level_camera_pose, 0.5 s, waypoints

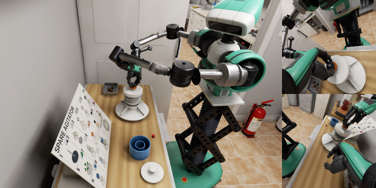R 33 612 1119, 21 98 -2, -9 0 -100, 8, tips 15 30 124, 15 63 125, 6 43 74, -10 40 66, -22 39 60. L -10 538 903, -1 100 0, -76 -1 -65, 26, tips 16 -26 124, 24 -67 125, 6 -68 125, -10 -43 56, -22 -42 51. Base. Camera 751, 3 56 83, 100 -6 0
R508653530521598498491500400008t500500500i500500500m500500500r500500500l500500500 L497634476499600500424499435026t500500500i500500500m500500500r500500500l500500500 B500500500

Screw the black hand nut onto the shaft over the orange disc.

Ri499500500 L497635476499600499521499402032t500503500i500496500m500498500r500501500l501501500
